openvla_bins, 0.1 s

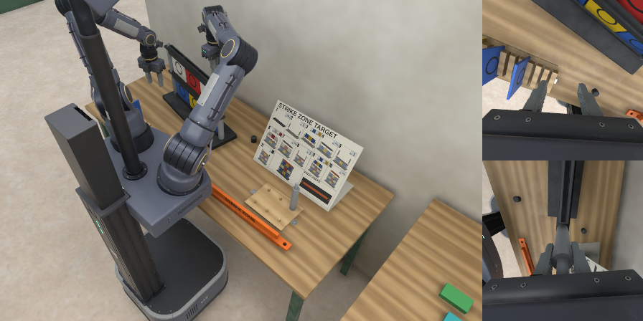R -96 -368 1464, 1 68 73, 70 -53 48, 27. L -387 -355 1636, 1 68 73, 90 32 -31, 50. Base. Camera 1227, -1 -68 -73

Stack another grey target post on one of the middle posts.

128 128 128 128 128 128 107 128 128 128 128 128 128 115 128 128 128
